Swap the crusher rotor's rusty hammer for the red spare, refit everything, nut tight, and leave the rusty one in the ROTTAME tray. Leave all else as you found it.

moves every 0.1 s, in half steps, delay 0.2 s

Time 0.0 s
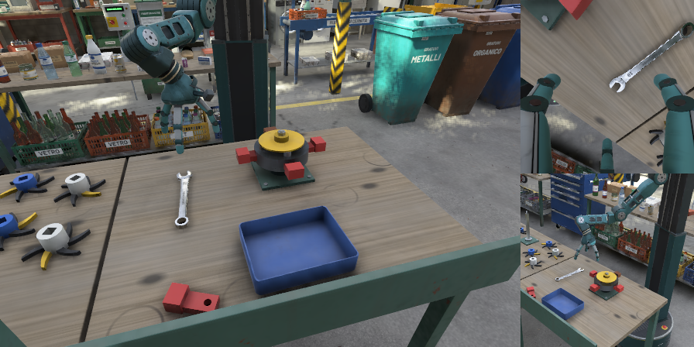C534 R450589430499600495413496451147t500416653i573542653m427542653e457520486

hold
R506498500500506500500t500506500i495497500m505497500
R514494499500512500500t500512500i490494500m510494500
R536488498502522500500t500511500i490494500m510494500
R564478498502532498500t500509500i491495500m509495500
R586470496502536498500t500506500i491495500m509495500
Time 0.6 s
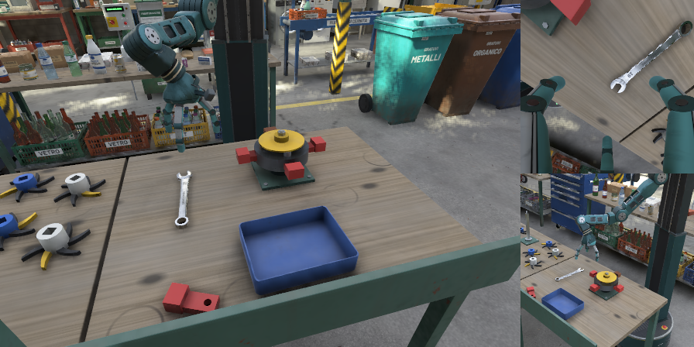C534 R452588430498600495410496457133t500425653i565537653m435537653e458521486

R598466495500538498500t500505500i491495500m509495500
R602466495500538498500t500505500i491495500m509495500
R604464497502538498500t500507500i491495500m509495500
R604462495502538498500t500508500i490494500m510494500
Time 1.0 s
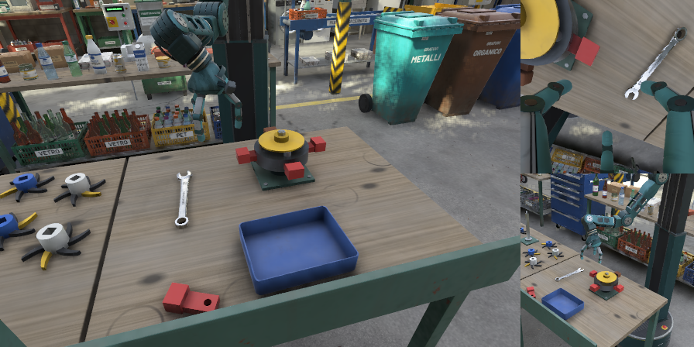C534 R471582429498600496402498482111t500434653i554531653m446531653e466527491

R604464495502538498500t500508500i490494500m510494500
R602464495502538498500t500508500i490494500m510494500
R602466495502540498500t500508500i490494500m510494500
R596466495502540498500t500508500i489494500m511494500
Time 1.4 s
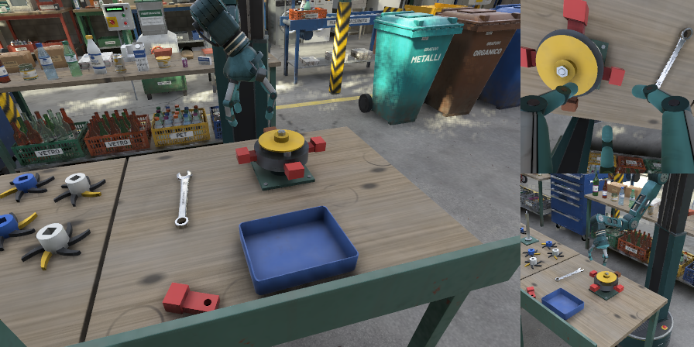C534 R494573428498600498401498511086t500443653i542525653m457525653e476530495

R590468496500538498500t500510500i489494500m511494500
R568476497500532498500t500512500i490494500m510494500
R540486499500526498500t500512500i495497500m505497500
R518492499500516498500t500513499i496498499m504498499
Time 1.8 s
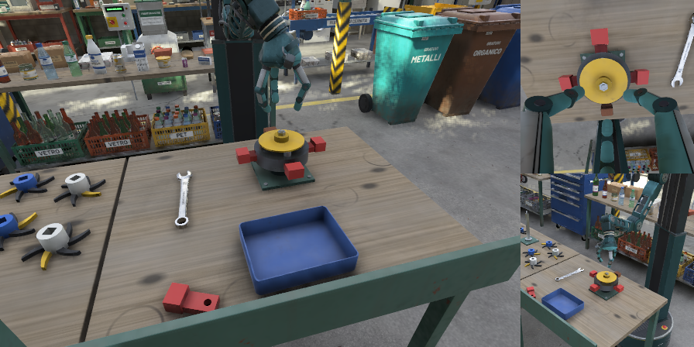C534 R514566427499600500408499538059t500455653i530517653m470517653e485530495

Rt500502499i497498499m503498499
Rt500508497i487493495m513493495
Rt500503500i499500500m501500500
hold
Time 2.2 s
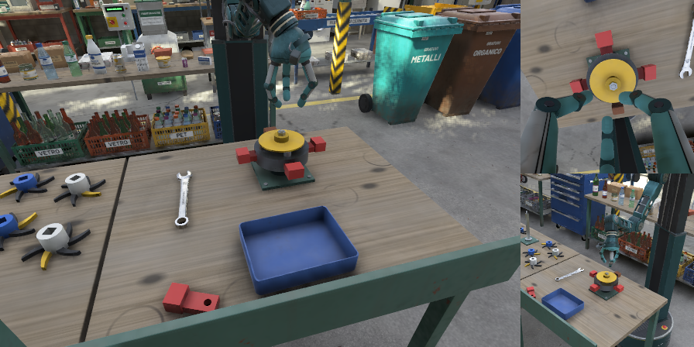C534 R518565426500600500412500547043t500466652i524514652m476514652e488529495

Rt500502501
Rt500504499i495497498m505497498
Rt500510496i485492493m515491493
Rt500500501i502501501m498501501
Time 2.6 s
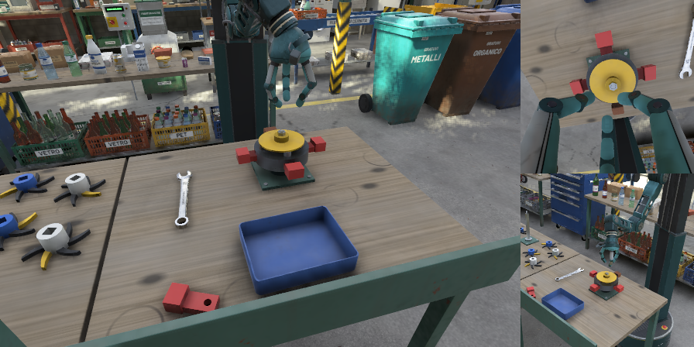C534 R518565426500600500412500547039t500471652i523514652m477514652e488530495

Rt500497502
hold
hold
R500502500
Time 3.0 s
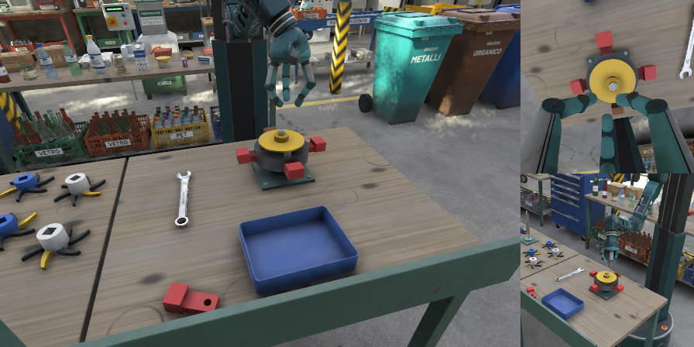C534 R518565426500600500412500547035t500472652i522513652m478513652e488530495

R496514500
R492530499
R486554497
R484568497
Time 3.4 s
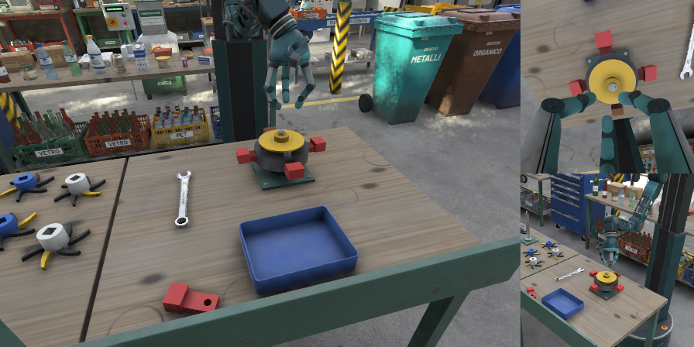C534 R517567426500600500412500547039t500472653i524514653m476514653e487530496

R488564499
R492552499
R496536500
R500520500
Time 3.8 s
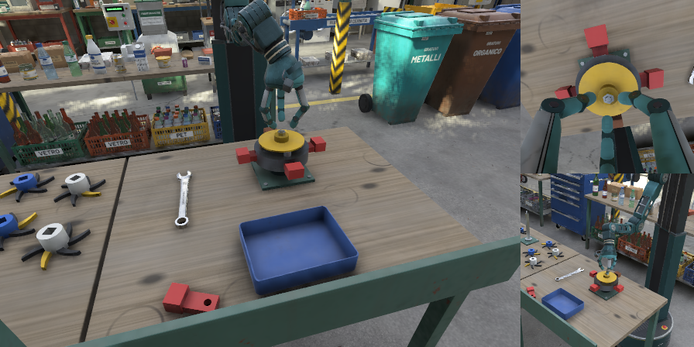C534 R514580426500600500412500547039t500472653i524514653m476514653e486531498

R502508500
hold
hold
hold
